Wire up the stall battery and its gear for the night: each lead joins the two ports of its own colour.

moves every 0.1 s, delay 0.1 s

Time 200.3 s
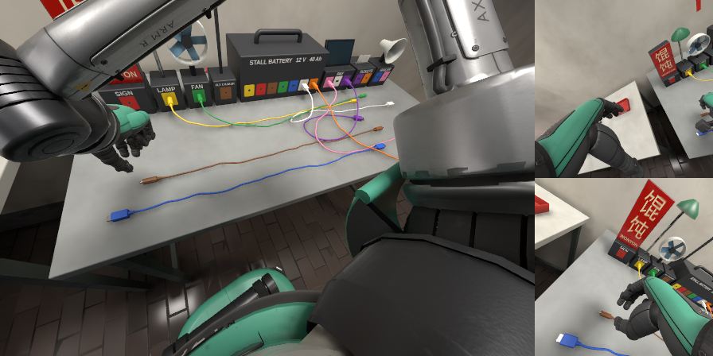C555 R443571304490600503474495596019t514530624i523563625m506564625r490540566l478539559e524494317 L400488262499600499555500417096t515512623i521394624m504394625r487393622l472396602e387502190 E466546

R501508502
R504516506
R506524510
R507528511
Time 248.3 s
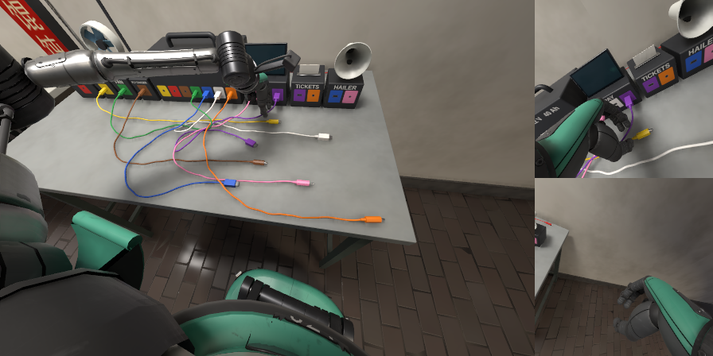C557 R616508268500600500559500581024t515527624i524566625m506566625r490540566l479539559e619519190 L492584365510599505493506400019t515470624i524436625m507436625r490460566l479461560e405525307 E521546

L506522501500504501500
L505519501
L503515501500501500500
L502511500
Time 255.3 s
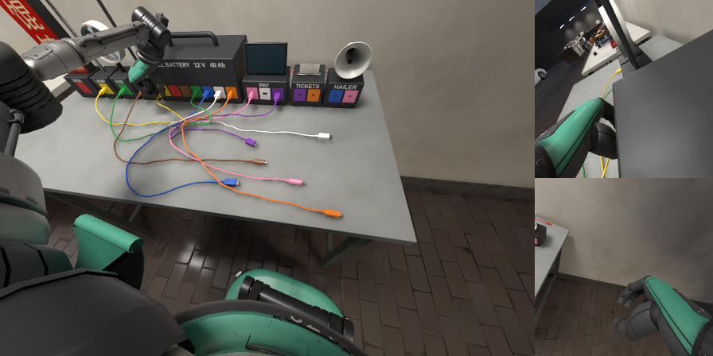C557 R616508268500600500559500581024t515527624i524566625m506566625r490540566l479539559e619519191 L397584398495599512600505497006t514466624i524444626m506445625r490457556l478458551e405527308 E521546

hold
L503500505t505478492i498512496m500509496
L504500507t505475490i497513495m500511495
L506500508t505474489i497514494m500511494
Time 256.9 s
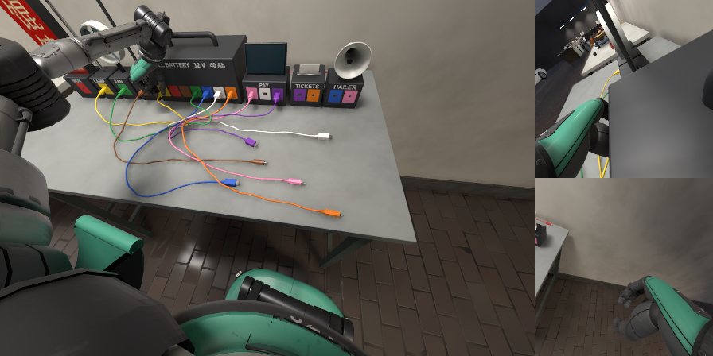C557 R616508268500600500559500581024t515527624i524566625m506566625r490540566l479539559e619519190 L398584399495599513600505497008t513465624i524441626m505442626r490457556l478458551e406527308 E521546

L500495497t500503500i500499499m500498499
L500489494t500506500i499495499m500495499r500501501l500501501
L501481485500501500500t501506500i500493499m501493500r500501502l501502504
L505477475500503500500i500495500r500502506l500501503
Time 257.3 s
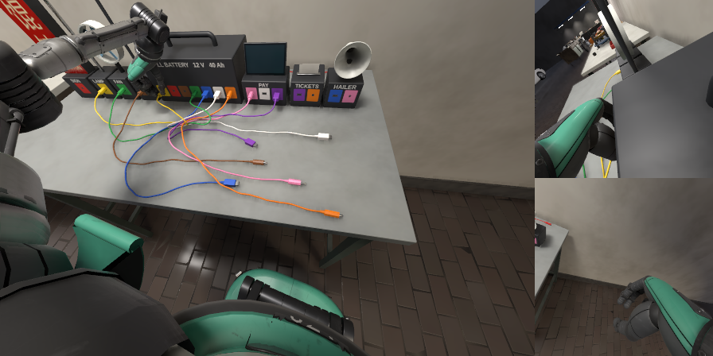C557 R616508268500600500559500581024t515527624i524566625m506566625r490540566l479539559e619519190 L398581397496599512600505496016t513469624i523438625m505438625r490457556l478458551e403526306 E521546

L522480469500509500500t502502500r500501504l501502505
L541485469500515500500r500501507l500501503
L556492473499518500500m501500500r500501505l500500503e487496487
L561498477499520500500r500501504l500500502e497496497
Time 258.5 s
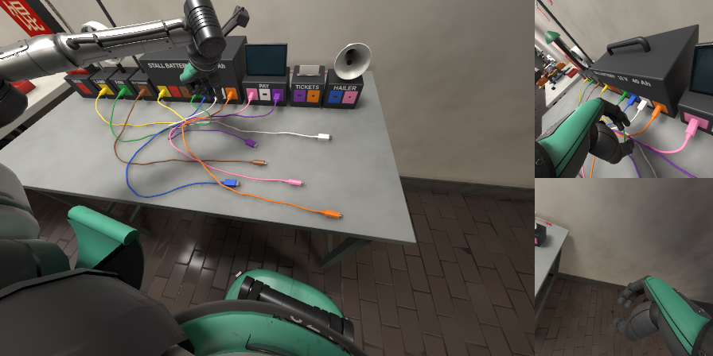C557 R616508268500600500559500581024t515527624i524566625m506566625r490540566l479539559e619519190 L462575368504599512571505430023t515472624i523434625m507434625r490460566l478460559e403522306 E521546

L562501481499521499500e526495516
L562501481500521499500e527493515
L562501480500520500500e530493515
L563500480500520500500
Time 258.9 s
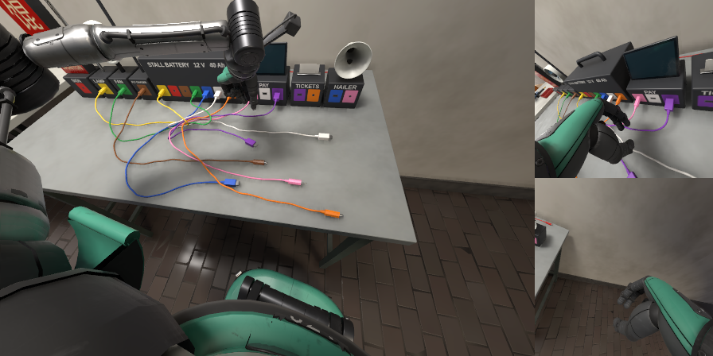C557 R616508268500600500559500581024t515527624i524566625m506566625r490540566l479539559e619519190 L487575359507599509548505412023t515472624i523434625m507434625r490460566l479461560e415520312 E521546

L562502480499521499500
L561504480499522499500e535500511
L557510482500522499500e533501509
L550517484500522500500e528505507
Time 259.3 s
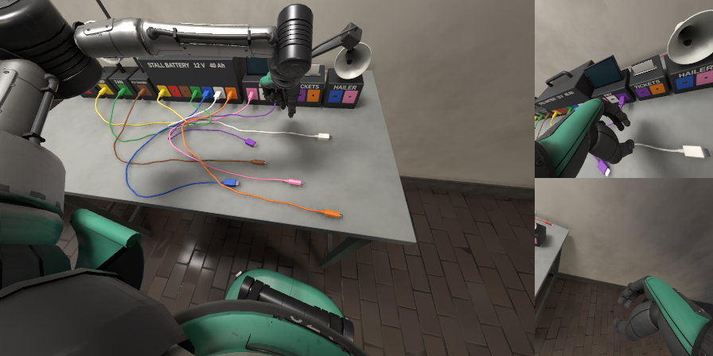C557 R616508268500600500559500581024t515527624i524566625m506566625r490540566l479539559e619519190 L513576351509599506519504402023t515472624i523434625m507434625r490460566l479461560e430520317 E521546

L536520489500519500500e518510505
L523517494500515499500e509507502
L510512498500508499500
hold
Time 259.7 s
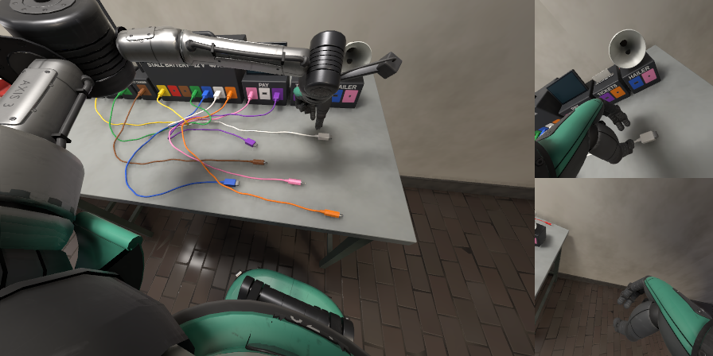C557 R616508268500600500559500581024t515527624i524566625m506566625r490540566l479539559e619519190 L527584346510599503494503400023t515472624i523434625m507434625r490460566l479461560e436522318 E521546

L499501499
hold
hold
hold
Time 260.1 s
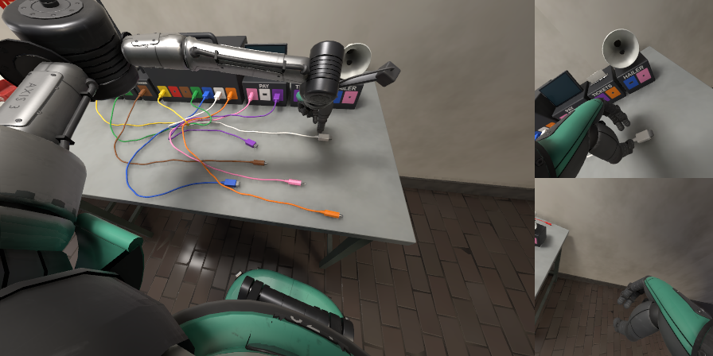C557 R616508268500600500559500581024t515527624i524566625m506566625r490540566l479539559e619519190 L528585346511599503494503400023t515472624i523434625m507434625r490460566l479461560e435523319 E521546

L502509499500505500500
L505518498500510500500
L505522499499510500500
L503518499499506500500
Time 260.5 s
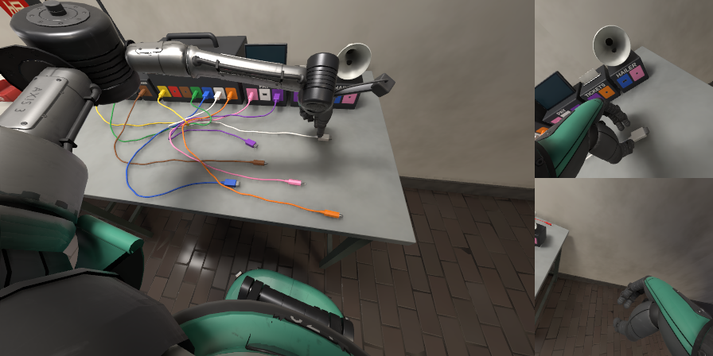C557 R616508268500600500559500581024t515527624i524566625m506566625r490540566l479539559e619519190 L529590346511599501483503401023t515472624i523434625m507434625r490460566l479461560e435526319 E521546

L502514499500503500500
L501510499
L501506500
Lt500500501
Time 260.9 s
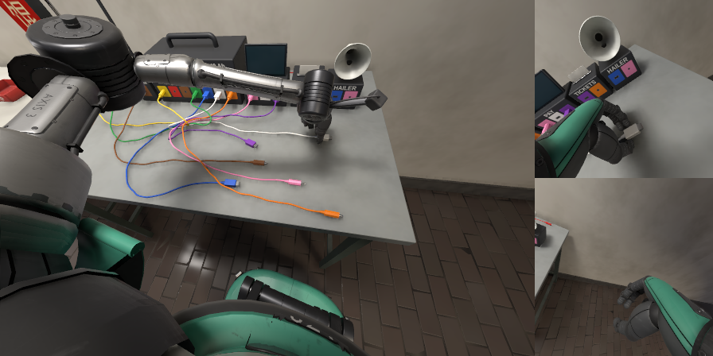C557 R616508268500600500559500581024t515527624i524566625m506566625r490540566l479539559e619519190 L530594346511599501481503402023t515472624i523434625m507435625r490460566l479461560e435528319 E521546

Li500501499
Lt501493499i500504499m500503499r500500499l500500499
Lt502486496i499507498m499507498r500500497l500500497
Lt501501500i500499501m500499501r500500501l500499500
Lm500497501l500500501
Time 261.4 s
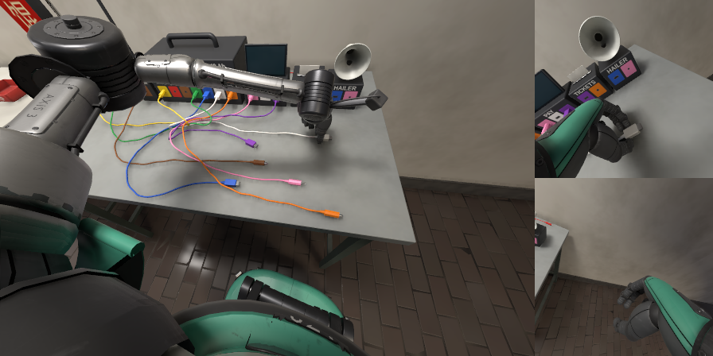C557 R616508268500600500559500581024t515527624i524566625m506566625r490540566l479539559e619519190 L530595345511599501481503402014t515467623i523437624m506438624r490460564l479461558e436528319 E521546

Lt500507502i501496501m500495502r500500502
L499502500t500507502i500498500m500495502
Lt500507502
Lt500504501i500502500m500498501
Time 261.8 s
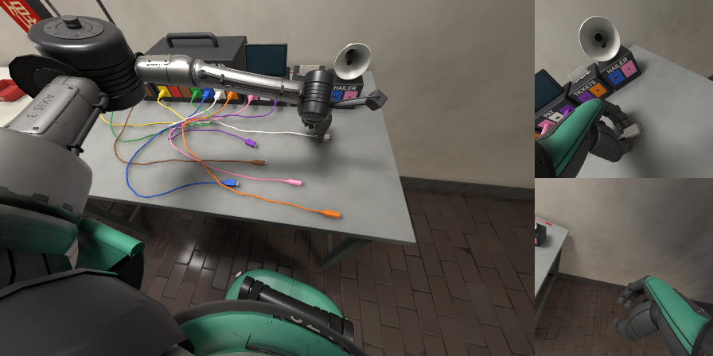C557 R616508268500600500559500581024t515527624i524566625m506566625r490540566l479539559e619519190 L530594346511599501481503402020t515470624i523434625m506435625r490460566l479461560e435528319 E521546

Lt500497501i500505500m500504501
Lt500496500
Lt500495500i500506500m500505500
Lt500493500i500506500m500506500
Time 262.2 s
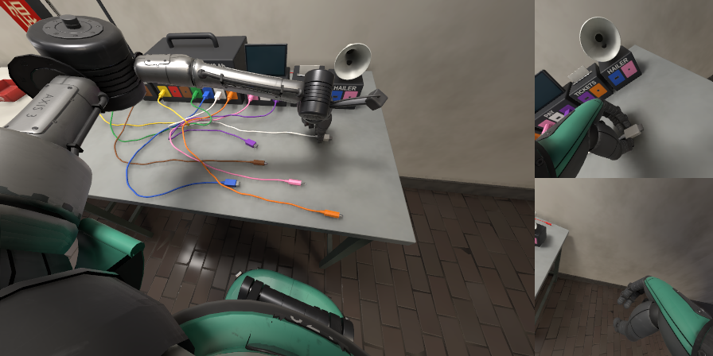C557 R616508268500600500559500581024t515527624i524566625m506566625r490540566l479539559e619519190 L530594346511599501481503402015t515468625i524438626m506438626r490460566l479461560e435528319 E521546

Lt500499500i500501500
Lm500505500
Lm500506499
Lt500499499
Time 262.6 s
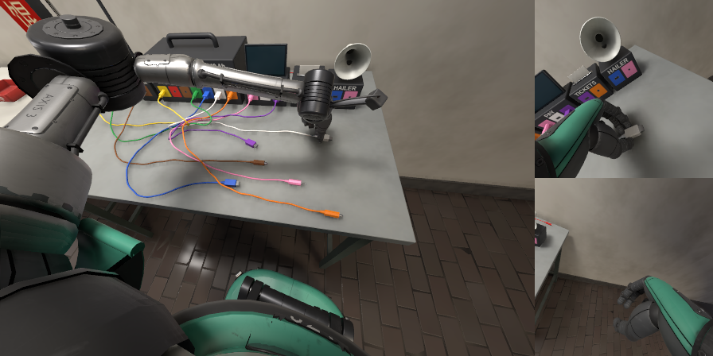C557 R616508268500600500559500581024t515527624i524566625m506566625r490540566l479539559e619519190 L530594346511599501481503402013t515469625i524438626m506442626r490460566l479461560e435528319 E521546

Lt500495499i500503499m500501499
Lt501484495i499508497m500505497r500499498l500500499
Lt502475491i498512496m499509495r500500497l501500497
Lt503472489i498513495m499512494
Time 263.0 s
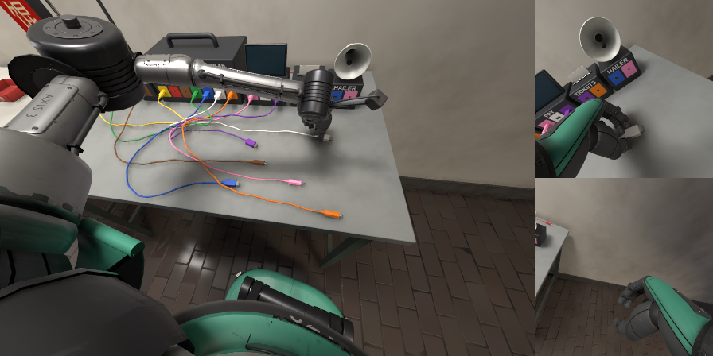C557 R616508268500600500559500581024t515527624i524566625m506566625r490540566l479539559e619519190 L530594346511599501481503402010t515467624i524440625m506443625r490460564l479461558e435528319 E521546

Lr500500497
Lr500500497l501500497
hold
Lr500500497
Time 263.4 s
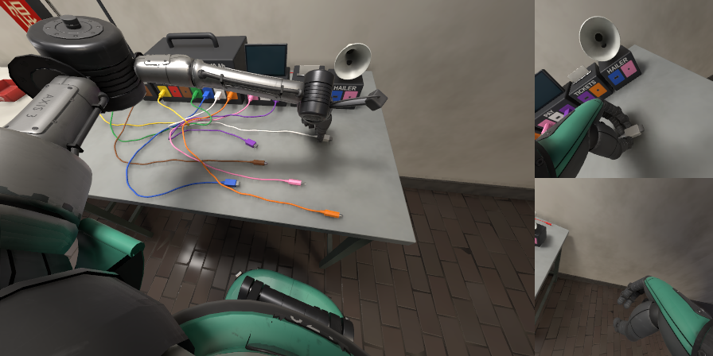C557 R616508268500600500559500581024t515527624i524566625m506566625r490540566l479539559e619519190 L530594346511599501481503402009t515466624i525440625m506443625r491460561l480461555e435528319 E521546

Lr500500497l500500498
L497496501500494500500
L493488501500486500500e504492501
L488478502501479500500r499499498l500499499e506487500
L484473502501474501500
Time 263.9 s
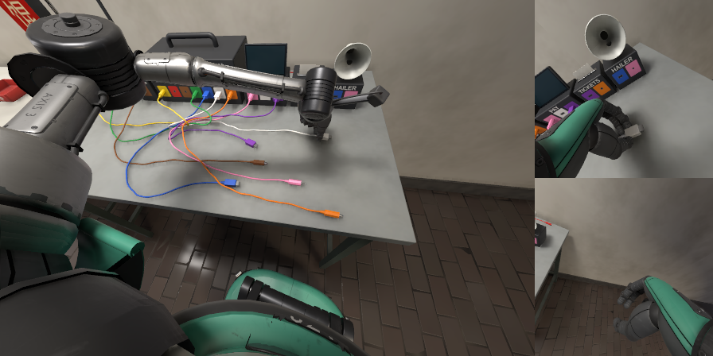C557 R616508268500600500559500581024t515527624i524566625m506566625r490540566l479539559e619519190 L528591345511599502493503400009t515466624i525440625m506443625r491460558l479461553e437525319 E521546

L480471502501471500500
L475476502500470501500r500499499l500499499
L471481504500470501500
L468486505500469501500e499493499
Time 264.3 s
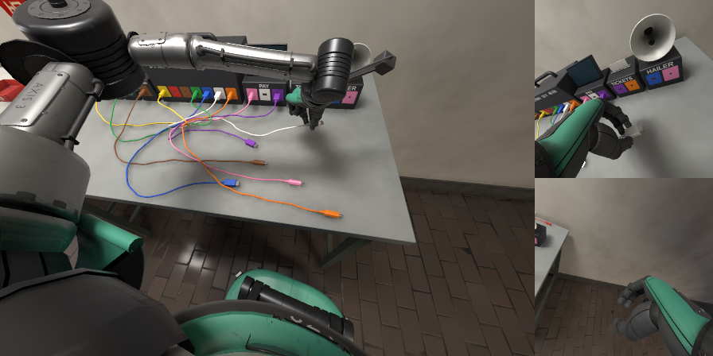C557 R616508268500600500559500581024t515527624i524566625m506566625r490540566l479539559e619519190 L519581347509599507534504406009t515466624i525440625m506443625r490459557l478459552e438522319 E521546

L463491506500469501500r500498499l500499499e496493499
L460493507501470501500e492485497
L458496507501470501500e492477495
L458495507501469501500e493471493
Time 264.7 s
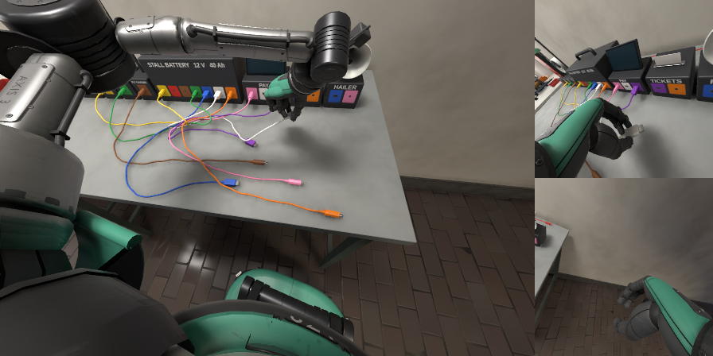C557 R616508268500600500559500581024t515527624i524566625m506566625r490540566l479539559e619519190 L504577350504599511570505428009t515466624i525440625m506443625r490457556l478458551e435516317 E521546

L461499507500469501500e495478494
L465501508500470500500e499483496
L474507509500470500500e507492499
L484514510500470501500
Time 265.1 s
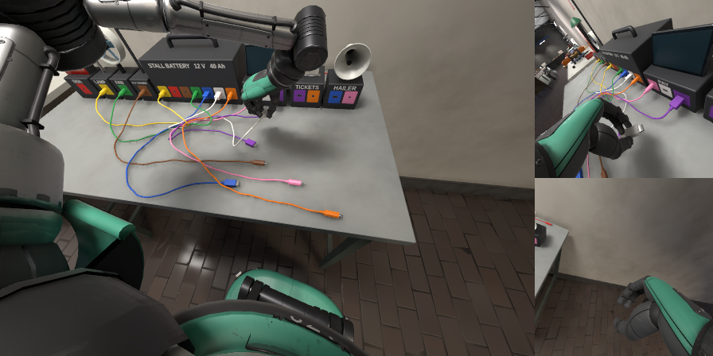C557 R616508268500600500559500581024t515527624i524566625m506566625r490540566l479539559e619519190 L488577353499599513593506465009t515466624i525440625m506443625r490457556l478458551e435509316 E521546

L494517513500476501500
L500517516500483501500
L502512512500491500500
L501505505501497500500
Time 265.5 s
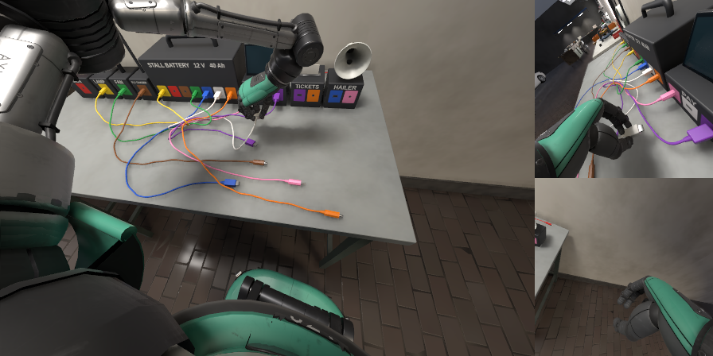C557 R616508268500600500559500581024t515527624i524566625m506566625r490540566l479539559e619519190 L485584359494599511600507496009t515466624i525440625m506443625r490457556l478458551e441515318 E521546

hold
hold
hold
hold
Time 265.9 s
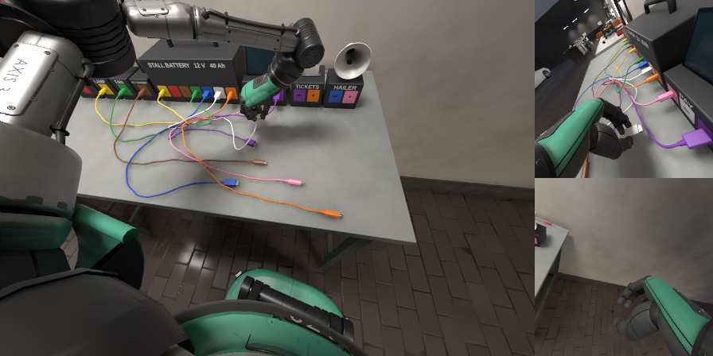C557 R616508268500600500559500581024t515527624i524566625m506566625r490540566l479539559e619519190 L486585359494599512600507496009t515466624i525440625m506443625r490457556l478458551e442515318 E521546

L502499510
L504499521
L505500526
L505500525
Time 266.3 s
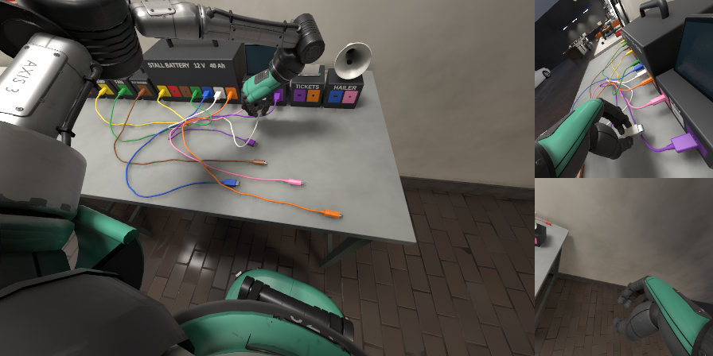C557 R616508268500600500559500581024t515527624i524566625m506566625r490540566l479539559e619519190 L487585366494599512600507496009t515466624i525440625m506443625r490457556l478458551e446516318 E521546

L504500525500500500500
L504499525
L504500521e518504499
L503499517
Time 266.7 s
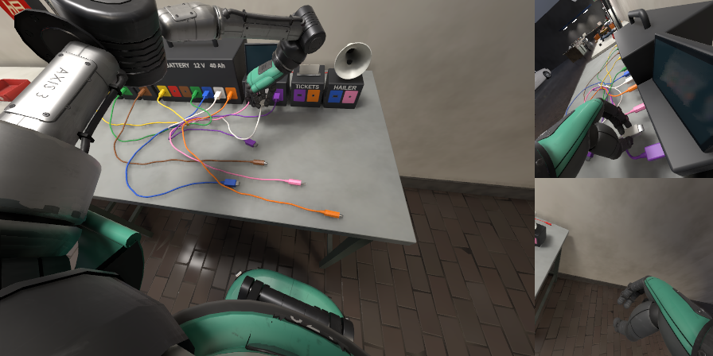C557 R616508268500600500559500581024t515527624i524566625m506566625r490540566l479539559e619519190 L489585376493599511600507497009t515466624i525440625m506443625r490457556l478458551e453519318 E521546

L502499512
L501499509
L502499506
L501498504
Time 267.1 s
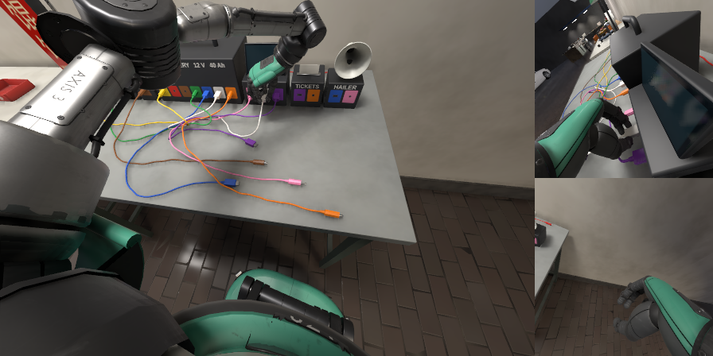C557 R616508268500600500559500581024t515527624i524566625m506566625r490540566l479539559e619519190 L490584380493599511600507497009t515466624i525440625m506443625r490457556l478458551e457520318 E521546

L502498504
L502499505
hold
L501499504501500500500
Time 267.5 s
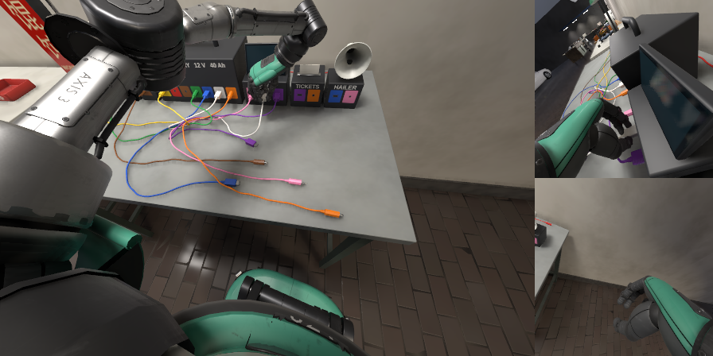C557 R616508268500600500559500581024t515527624i524566625m506566625r490540566l479539559e619519191 L490584381493599511600507497009t514466624i524439625m506443625r490457556l478458551e458521318 E521546

hold
hold
L502500506
L503500508
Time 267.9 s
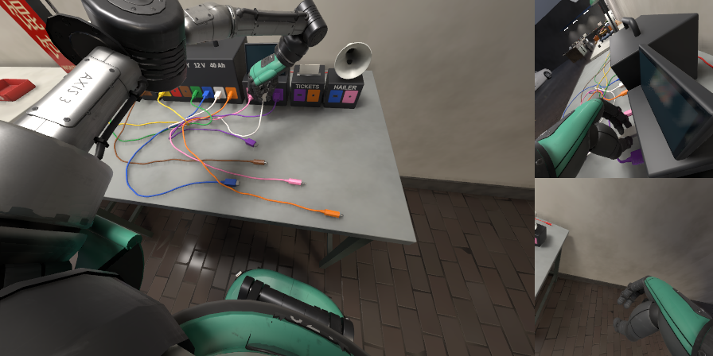C557 R616508268500600500559500581024t515527624i524566625m506566625r490540566l479539559e619519191 L490584381493599511600507497009t514466624i524439625m506443625r490457556l478458551e459521318 E521546

L504500510
L504499512
L504500512
L505499512
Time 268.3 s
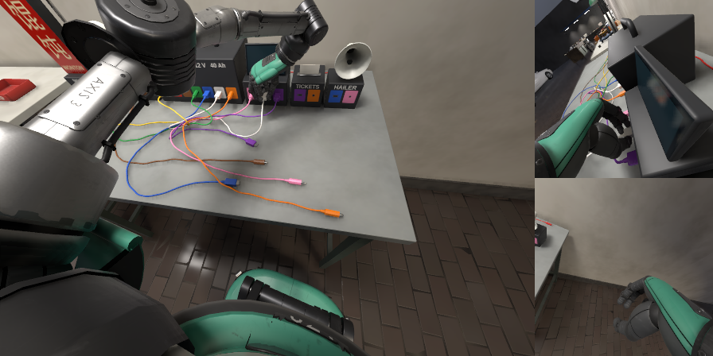C556 R616508268500600500559500581024t515527624i524566625m506566625r490540566l479539559e620519191 L491584383493599510600508497009t513464624i525438626m505442625r490457556l478458551e462523318 E521546

L505499512
hold
hold
L501499502t505477490i497515495
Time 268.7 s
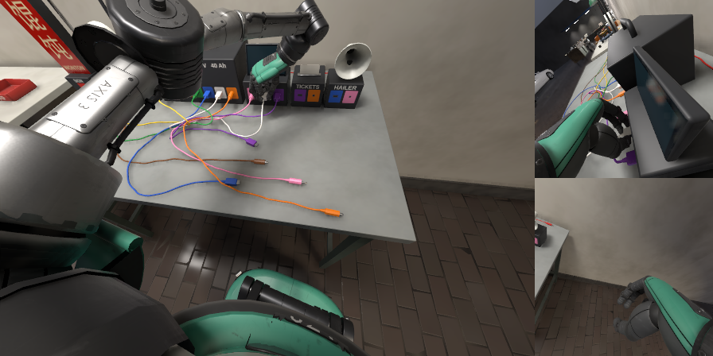C556 R616508268500600500559500581024t515527624i524566625m506566625r490540566l479539559e620519191 L491584384492599510600508498009t512463624i525437626m505441625r490457556l478458551e464524318 E521546

L499500495t504484494i497511497m501509496r500501502l500501501
L499500494t503498499i498503499m501500499r500502506l501502506
L500498495t501507501i499497500m500494500l500501506
L500493495t501509500i500497499m500493500r500501508l501501507
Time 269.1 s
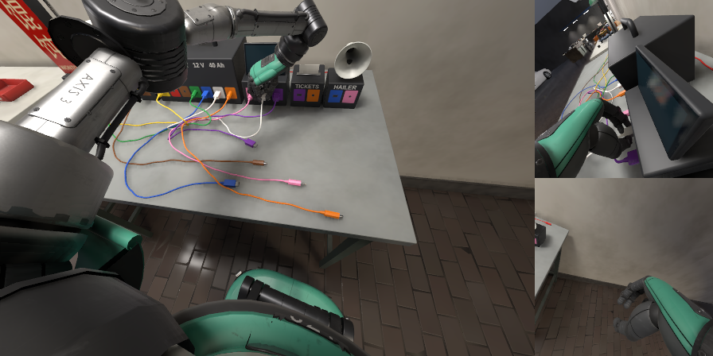C557 R616508268500600500559500581024t515527624i524566625m506566625r490540566l479539559e619519190 L490584381493599512600507497013t515466624i524436626m506439625r490459561l478460555e458521317 E521546

L500487493t500509500i500497499m500493500
L497481484500503500500t500504500m500497500r500501503l501501503e481481499
L493478476500508500500i500499500r500500501e468474498
L489482472499518500500i500501500m500501500e456474496
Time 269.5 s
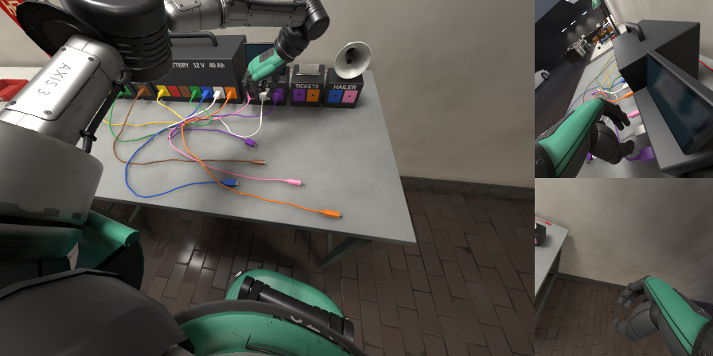C557 R616508268500600500559500581024t515527624i524566625m506566625r490540566l479539559e619519190 L489577375494599513599507492025t515473624i524433625m506433625r490460566l479461560e450514317 E521546

L488487472499526500500t500499500e453477494
L488494475499531500500
L489497479498532500500
L490501482498532500500
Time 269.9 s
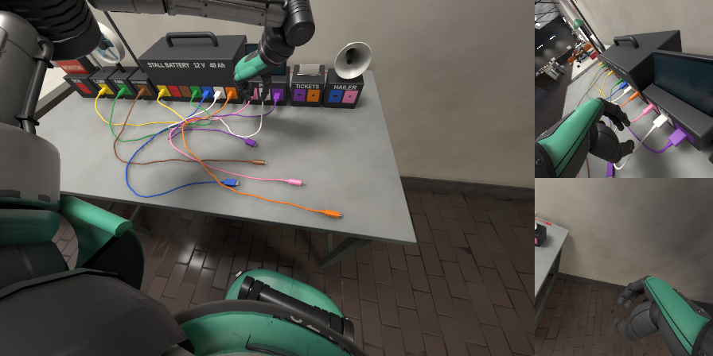C557 R616508268500600500559500581024t515527624i524566625m506566625r490540566l479539559e619519190 L484574365499599513588507452023t515472624i524435625m506434625r490460566l479461560e431507314 E521546

L491502484499531500500e458498487
L491503485499531500500e458498484
L491503486499532500500
L491504487499532500500
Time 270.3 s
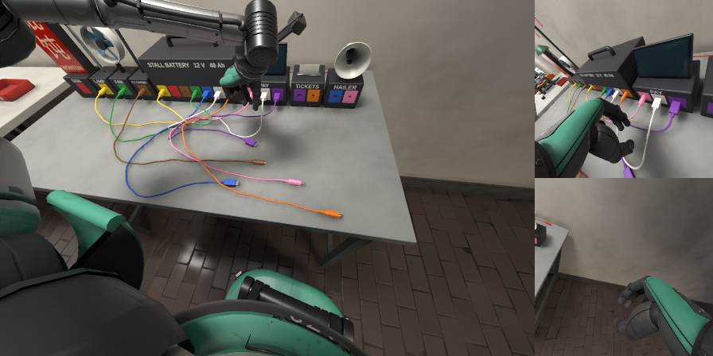C557 R616508268500600500559500581024t515527624i524566625m506566625r490540566l479539559e619519190 L481575359504599510557506418023t515472624i524435625m506434625r490460566l479461560e414507308 E521546

L492505487499532500500e456521480
L492506488499531500500
L493507489499531500500
L494507489499532499500
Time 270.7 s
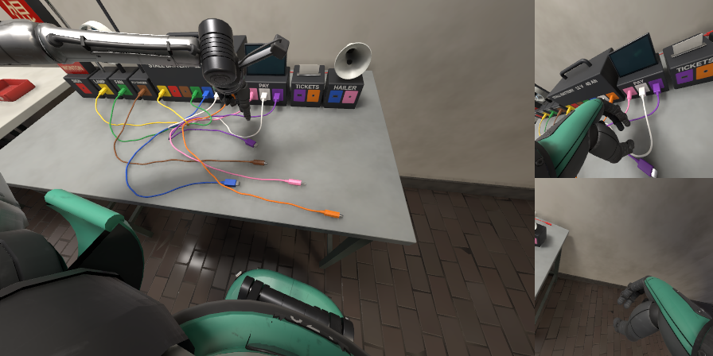C557 R616508268500600500559500581024t515527624i524566625m506566625r490540566l479539559e619519190 L478578354508600506515505401023t515472624i524435625m506434625r490460566l479461560e397516299 E521546

L495508489499532499500e469525474
L495509490500532500500e474524475
L495510491500532500500
L496511492499532500500
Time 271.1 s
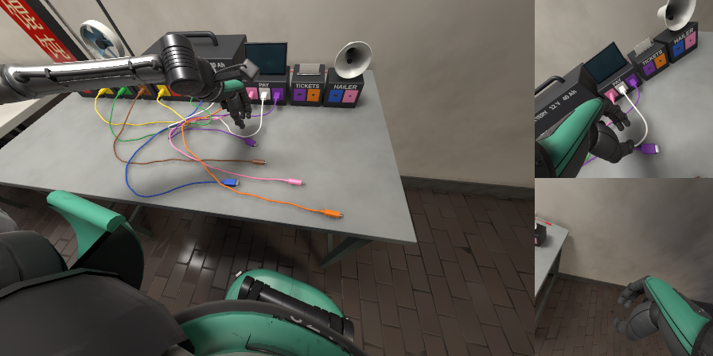C557 R616508268500600500559500581024t515527624i524566625m506566625r490540566l479539559e619519190 L476581349510600501470504405023t515472624i524435625m506434625r490460566l479461560e386524289 E521546

L497510493499529499500
L498506495500519499500
hold
hold
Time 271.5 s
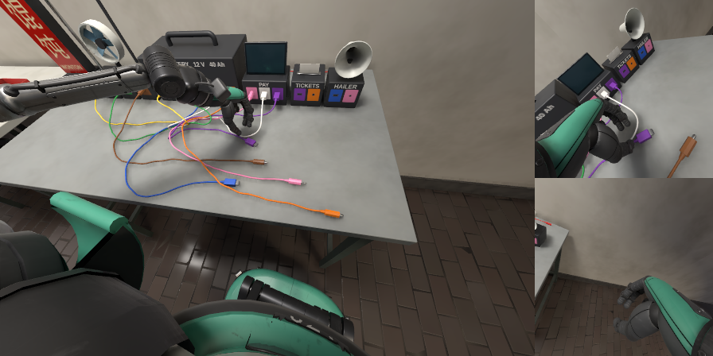C557 R616508268500600500559500581024t515527624i524566625m506566625r490540566l479539559e619519190 L475584347510599497444504417023t515472624i524435625m506434625r490460566l479461560e383528285 E521546

hold
L500500500
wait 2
L501510497499501501500
L503519494499502501500
L503522494
